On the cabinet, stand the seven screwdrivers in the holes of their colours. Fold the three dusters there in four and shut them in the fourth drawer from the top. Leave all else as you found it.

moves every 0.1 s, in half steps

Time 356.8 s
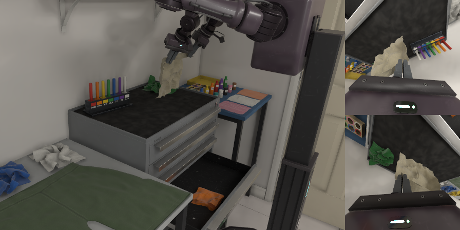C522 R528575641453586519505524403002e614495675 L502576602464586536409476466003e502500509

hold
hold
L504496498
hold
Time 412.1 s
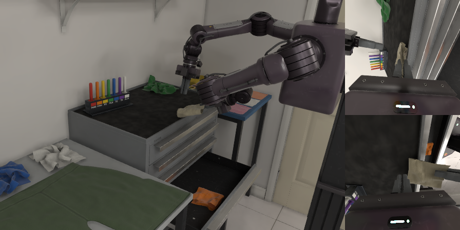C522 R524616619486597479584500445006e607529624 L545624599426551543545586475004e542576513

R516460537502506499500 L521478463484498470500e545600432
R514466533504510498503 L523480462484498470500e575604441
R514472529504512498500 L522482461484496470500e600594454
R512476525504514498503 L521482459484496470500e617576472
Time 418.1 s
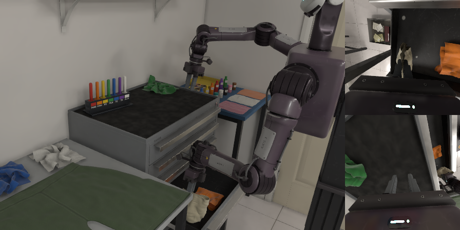C522 R532619643485599493559503419030e615541629 L532704531481595478552529580004e577631463

L496532514495502512500
L502530517495502512500
L508526523492504511500
L513522523490506510500
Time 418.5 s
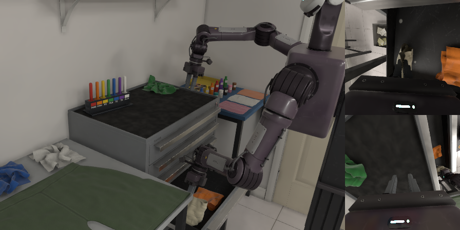C522 R532619643485599493559503419030e615541629 L532711535472592473551538577004e568629467

L515522524490506510500
L514524522488506511500
L513524520488506511500
L513524520486504512500
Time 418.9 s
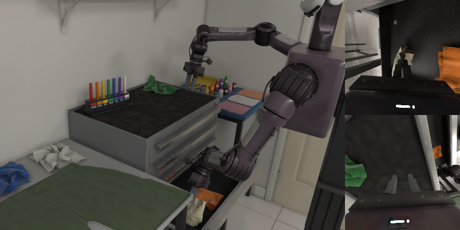C522 R532619643485599493559503419030e615541629 L535716540464587467551548571004e564628477

L512526518485504510500
L510528518485504510500
L509532511486502512500
L506532506488500511500
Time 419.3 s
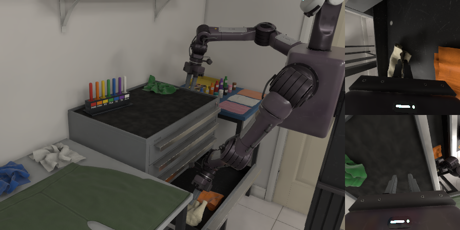C522 R532619643485599493559503419030e615541629 L537724544454578457547562563004e566626493

R503498496 L502528499490500510500
L498522492492500507500
L495514491496500505500
L498508492497500504500
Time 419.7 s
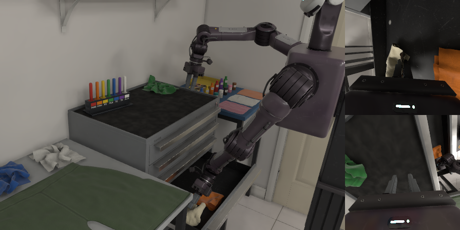C522 R532619643485599493559503419030e615541629 L536728543451573453544567560004e571624505

hold
hold
L501498497
hold
L501498497500500500528
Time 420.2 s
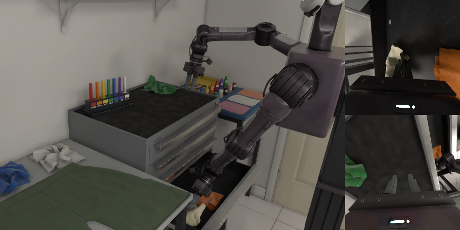C522 R532619643485599493559503419030e615541629 L536729543450573452543568559004e572624506

hold
hold
hold
hold
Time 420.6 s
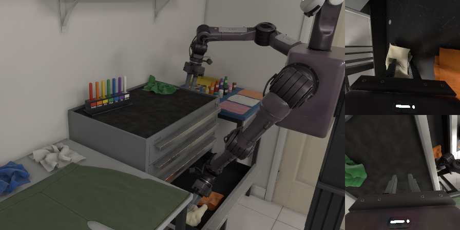C522 R532619643485599493559503419030e615541629 L536729543450573452543568559032e572624506

hold
hold
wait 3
L500496496
hold
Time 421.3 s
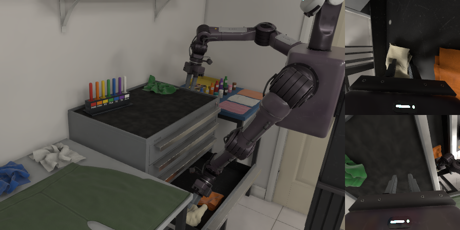C522 R532619643485599493559503419030e615541629 L536729543450573452543568559032e572624506

hold
hold
L506498503502500499512
L514498508504500495500
L520498516510500492500
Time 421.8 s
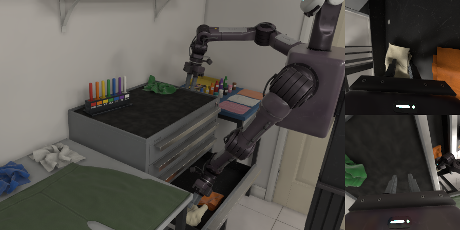C522 R532619643485599493559503419030e615541629 L537729544451573453544567560032e572624506

L524500523513500491500
L525492525514502488500
L523478521515502485500
L519468514517502486500
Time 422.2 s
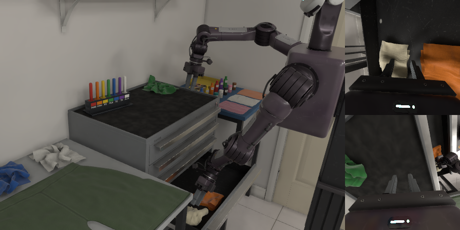C522 R532619643485599493559503419030e615541629 L542728549457581461549558565044e569626499

L517464511516502487500
L509460504512502489500
L504456500510500492500
L503456496508500493500
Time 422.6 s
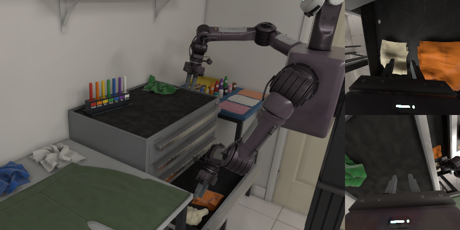C522 R532619643485599493559503419030e615541629 L545718551465589471555544571044e567628486

L503456496506500494500
L504458495506500494500
L504458495508500493500
L503456496508502493500
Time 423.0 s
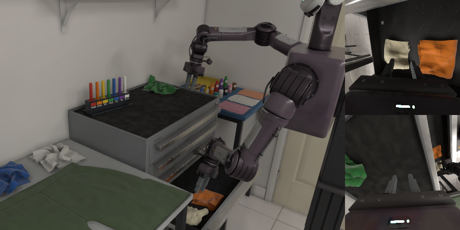C522 R532619643485599493559503419030e615541629 L546708551470592477557537573044e569630478

L503458496506502494500
L503466496504500495500
L504476498504500498500
L502488499502500499500
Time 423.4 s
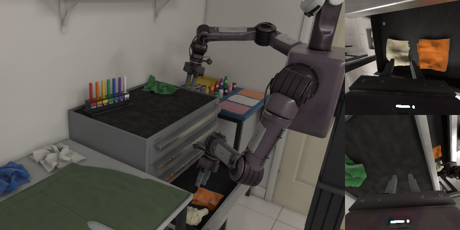C522 R532619643485599493559503419030e615541629 L546701550473594481559532574044e572631474

L501496497
hold
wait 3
L500500500
hold
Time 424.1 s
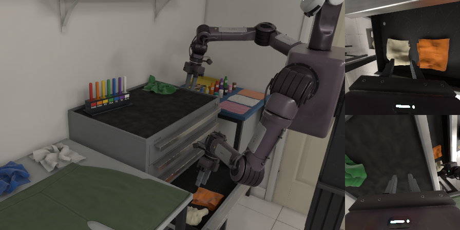C522 R532619643485599493559503419030e615541629 L546701550473594481559532574044e572631474

L502500499
hold
hold
L499508489502500499500
L497516481503500496500
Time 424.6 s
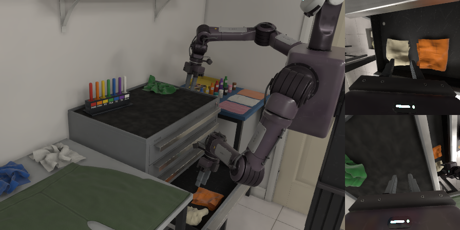C522 R532619643485599493559503419030e615541629 L546702550473595481559531574044e572631473

L493526472505498493500
L490534465507498492497
L490538462507498492500e511502471
L491538464507498492500
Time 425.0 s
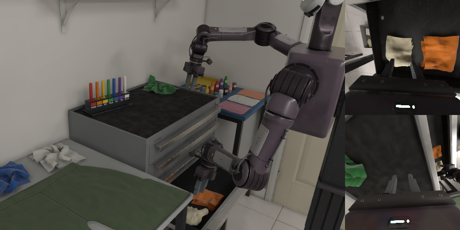C522 R532619643485599493559503419030e615541629 L544709543480597485560525576044e574631467

L493538463507498492500
L492538461507498492500
L490538462507498492500
L492538465508496489500
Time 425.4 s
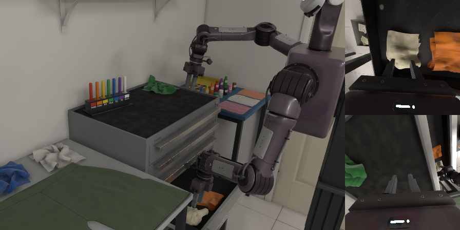C522 R532619643485599493559503419030e615541629 L542718535486599490560517578041e576631462

L494542469510494485500
L499544473514494483500
L505540481511496487500e514502504
L512536489506500494500
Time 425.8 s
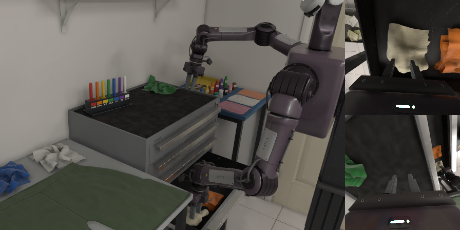C522 R532619642485599493559503419030e615541629 L542727529498600497558503581041e579631461

L511532491504500498497
L505526493
L506518494502500499500
L505512497502500499496
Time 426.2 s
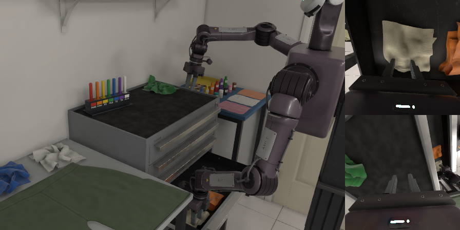C522 R532619643485599493559503419030e615541629 L543733528499600499558501581041e579631461

L505508497500500500509
hold
hold
hold
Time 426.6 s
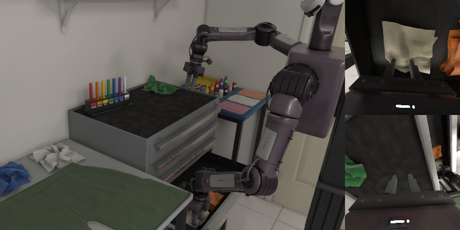C522 R532619643485599493559503419030e615541629 L544734528499600499558501581037e578631461

hold
hold
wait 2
L500490500
L500476500
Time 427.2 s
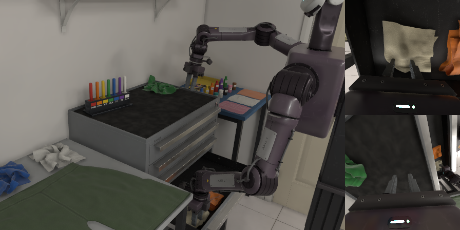C522 R532619643485599493559503419030e615541629 L544733528499600499558501581040e579631461

L502464499498500501500
L504454503496500502500
L502442512495500503500
L503434521493502504500
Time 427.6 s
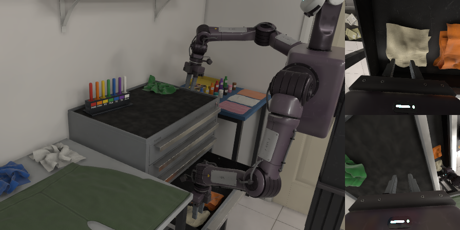C522 R532619642485599493559503419030e615541629 L544723529498600497558504581040e581631459

L503434530492502507500e513508523
L502436533490502508500e512508530
L503436535489504506500
L503438535490504508500
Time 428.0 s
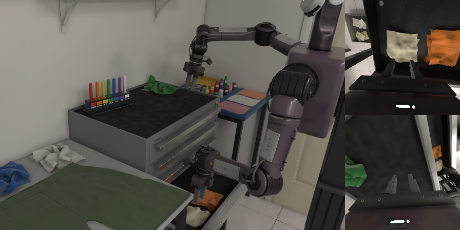C522 R532619643485599493559503419030e615541629 L544709536493599490560512579040e583633464

L504450528492502507500
L503464519495502503500
L500480509
hold
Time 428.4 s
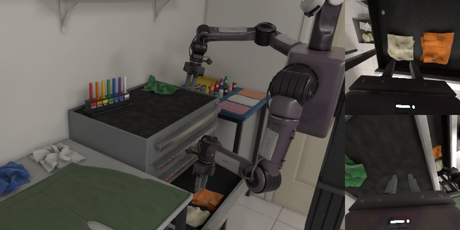C522 R532619643485599493559503419030e615541629 L545701541490599487560517578040e584633468

L501500497
hold
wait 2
R504494498 L501496497
R503482496e496488497 L501484497e497484504
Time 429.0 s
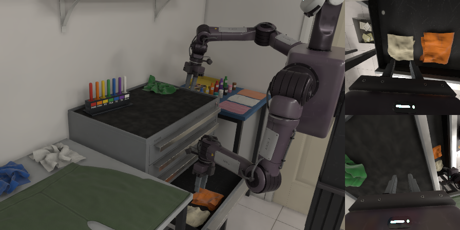C522 R532619643485599493559503419030e615541629 L545701541490599486561517578040e584633468

R503466496e495470498 L502468499e496466505
R503454496e494460497 L502454499e497458504
R504448498e493456495 L501446497e503458505
R502450499e493458495 L502450499e501458506
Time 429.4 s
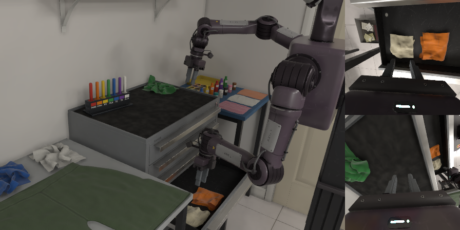C522 R532609643485599493559503419030e615532629 L545691541490599487561517578040e585625468

R501454497e493458495 L500454500e498458505
R501458497e494460497 L499458498e496458505
R503456496e494460497 L501458497e496458505
R503462496e495464498 L501462497e493458504
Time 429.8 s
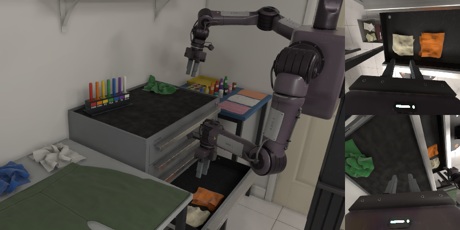C522 R532600643485599493559503419030e615522629 L545682541490599486561517578040e585615468

R504476498e495472498 L502476499e489464501
hold
hold
hold
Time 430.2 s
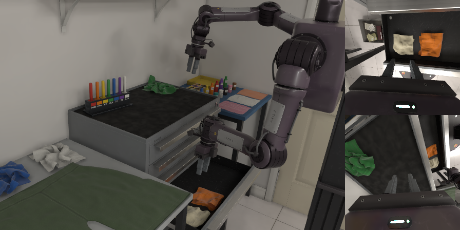C522 R532597643485599493559503419030e615519629 L545679541490599486560517578040e584611468

hold
hold
R503496496
Le491500512
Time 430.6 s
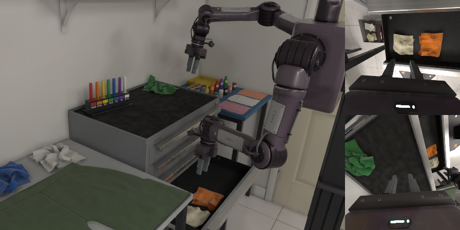C522 R532596643485599493559503419030e615518629 L545678541490599486561517578040e584611468

hold
L499498498e484500520
Le480498525
Le479498523
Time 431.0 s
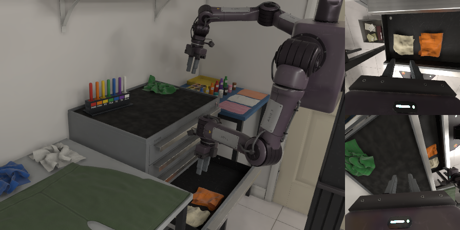C522 R532596643485599493559503419030e615518629 L545678541490599487561517578040e581611471

Le479496521
Le477496520
Le473494522
hold
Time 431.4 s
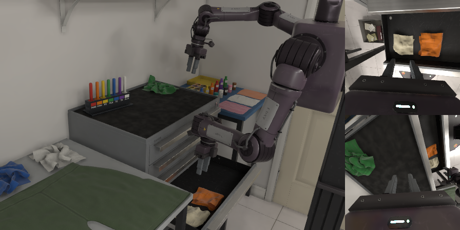C522 R532596643485599493559503419030e615518629 L545678541490599487561517578040e576610475

hold
hold
hold
R504498495501502502500 L503496501504496500500
R509500495500504500500 L503492505512494500500
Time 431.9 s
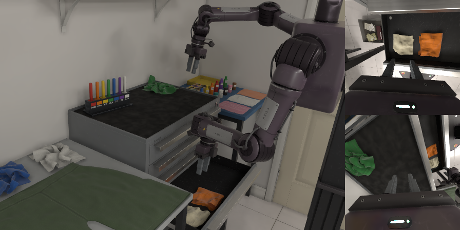C522 R532596642484599493558503419030e616518629 L545678541490599488560516579040e576610475

R514502492498506501500 L505488509520492498500
R516502491498510501500 L508486510526490497500
R518502492500512500500 L508484514531488499500
R519502489499512498503 L507482517533488498500
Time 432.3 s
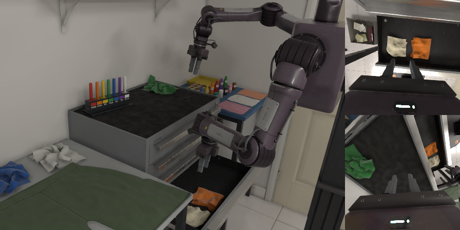C522 R535597642484598493552503415030e620519632 L546675544491599506553500585040e573608463

R519502489497512499500e510498506 L507480517533486498500
R520502491497514499500 L507478517535486497500e502484442
R521504493497514499500 L509478516535486497500
R520504491498512501500 L507478517533486498500
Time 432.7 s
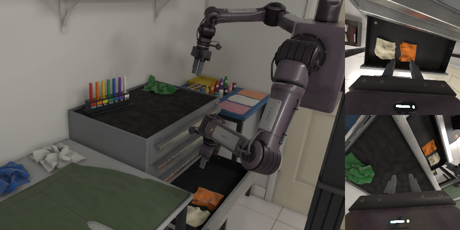C522 R539598640484598493543501410033e624519634 L547671548492595530544476587040e573604450

R520502491500512500500 L507478517533486498500
R520502491499514498500 L506476515532482496503
R520504491497514499500 L502470512525478491500
R522504490497514499503 L498466513517474489500
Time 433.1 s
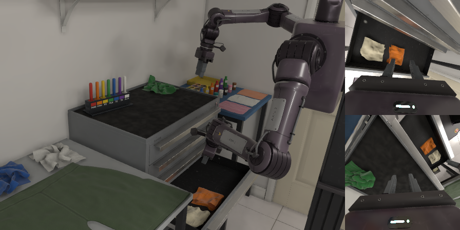C522 R543599638483598494534500406033e628520637 L548665552490586549530456584041e576601441

R523504492498514501500 L498466513510470485500
R523504492498514501504 L495466512506470483500
R522504490499514498500 L496468509504470482500
R520504491499514498500 L496466509503468480500e527520533
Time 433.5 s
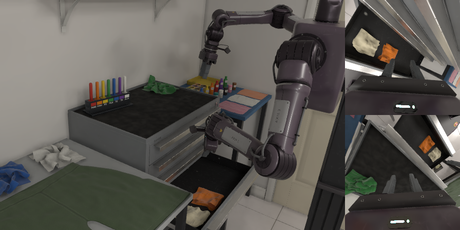C522 R547600637483598494525499403037e633522639 L547659554489585552508449586043e580603443

R520502491497514499500 L494466510505468479500e529522536
R520502491498514501500 L494466510504470482500e525520537
R520502491498514501500 L496466509504470482500e524518539
R522502490497514499503 L496466509504470482500e525518546
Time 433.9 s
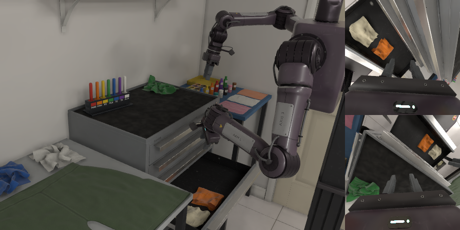C522 R552601635482598495512497401037e638523640 L546650557489585552475447581043e587607451

R522504490499514498500e510496501 L496466509504470482500
R519504489499514498505e510494501 L494466510504470482500
R520502491498514501500e513498502 L496466509504470482500
R520504491497514499500e514504504 L496466509504470482500
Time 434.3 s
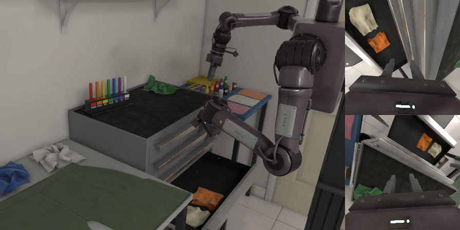C522 R556602633483598496502496400037e642522641 L544644559489585552453450573043e594611462

R522504490497514499500 L494468510504470482500
R520504491500512500500 L494470510504472482500
R512502493500508500500 L497482506500482488500e483502535
Le440500478
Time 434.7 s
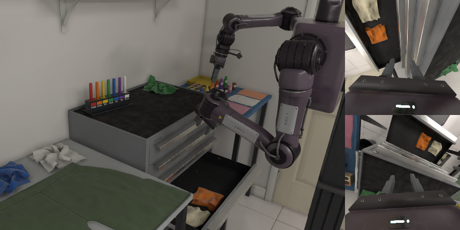C522 R560603632482598496492495400042e645523642 L543637562489585551432456558043e596612474

L500500496500500500500e425496452
Le425490450
Le423484456
Le422478458
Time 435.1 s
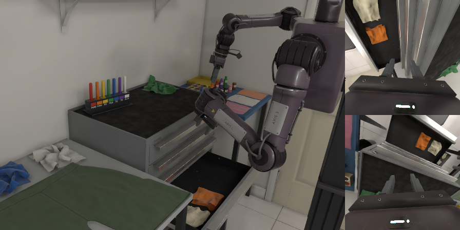C522 R560603632482598496492495400042e645524642 L543637562489585551431456558043e580610463

Le423472460
Le424466466
Le426462470
Le429460475
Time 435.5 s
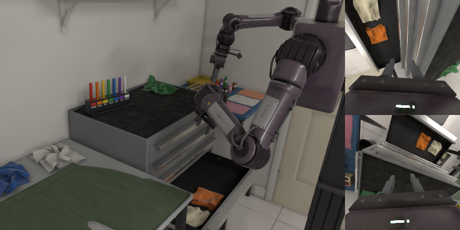C522 R560603632482598496492495400042e645524642 L543637562489585551431456558043e564602455

L501498497e432458480
Le435454486
Le440452490
Le444452494
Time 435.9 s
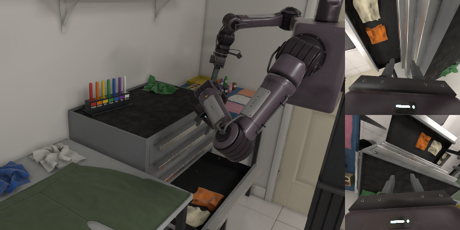C522 R560603632482598496492495400042e645524642 L543637562489585551432456558043e549592451

Le448452497
Le453452501
Le456452504
Le458452507
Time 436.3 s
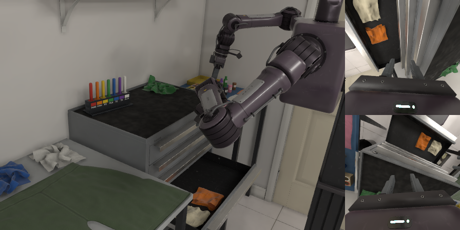C522 R560603632482598496492495400042e645523642 L543637562489585551431456558043e539581450

Le461452508
Le465452510
Le467452514
Le469454515
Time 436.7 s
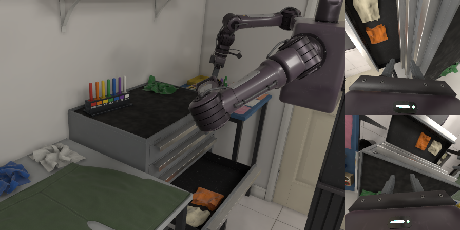C522 R560603632482598496492495400042e645523642 L543637562489585551431456558043e531570452

Le472454515
Le474452519
Le475452521
Le477452524
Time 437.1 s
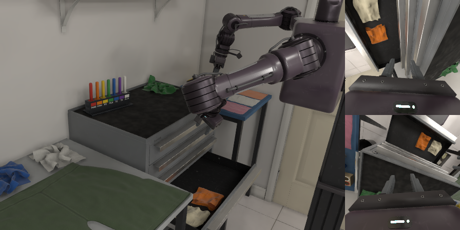C522 R560603632482598496492495400042e645523642 L543637562489585551432456558043e525560456

Le479452523
R505498497500502500500 L499494503500494496500e485462527
R512500493500508500500 L494482510499480487500
R516502491500510500500 L492476518498472480500
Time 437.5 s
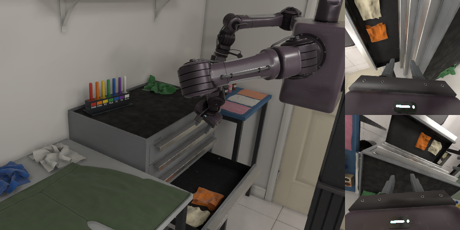C522 R561603632482598497489495401042e646524642 L542635563490586551425460553043e522552461

R514502492499506498500 L491476521498470480500
R510502492499504498500 L490476524498470480500e492492532
R505502493 L488478523497470479500
R502500492 L489478522497472479500
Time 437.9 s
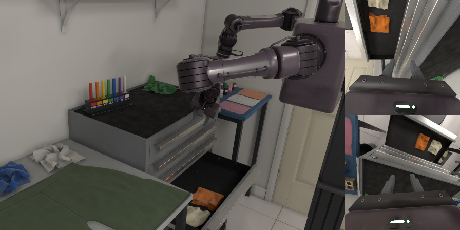C522 R563604630483598497486494401042e647524642 L540630568492588547410474534043e521551467

R502500492 L489476522498472480500
R504500491 L489476522498470480500
R504500491 L492476523497470479500
R505500493 L490476524497470479500
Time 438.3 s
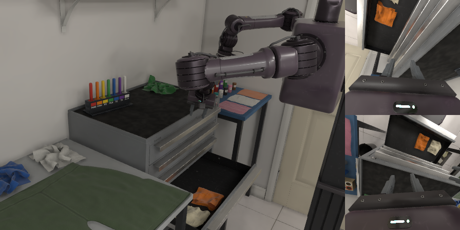C522 R563605629483598497486494401042e647525642 L537625574496590544401490513043e520550472

R505500493 L490476524498470480500
R502500492 L489478522498472480500
R502500492 L489478522498470480500
R504500491 L488480525498470480500
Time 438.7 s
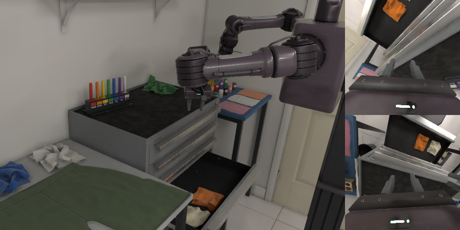C522 R564605628483598497486494401042e647525642 L535620580500591542401505490043e520550478

R504500491 L487486526496468484500e501494536
R505500493 L485490527495468487500e503492542
R505500493 L482490530496468489500
R505500493 L481492529496466489500
